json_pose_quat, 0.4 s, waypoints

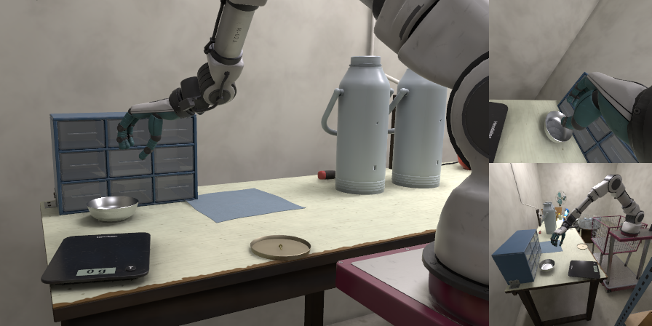R 478 -847 181, 30 -28 -91, 67 -62 41, 34, tips 15 23 125, 21 72 125, 4 71 125, -12 71 122. Camera 684 160 326, -42 -89 -17, -91 42 0
{"arm": {"position": [0.478, -0.847, 0.181], "rotation": [0.193, 0.896, 0.392, 0.084], "gripper": 0.034, "thumb": [0.015, 0.023, 0.125], "index": [0.021, 0.072, 0.125], "middle": [0.004, 0.071, 0.125], "ring": [-0.012, 0.071, 0.122]}}

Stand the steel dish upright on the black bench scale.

{"arm": {"position": [0.464, -0.905, 0.096], "rotation": [0.199, 0.897, 0.386, 0.084], "gripper": 0.033, "index": [0.021, 0.071, 0.125]}}
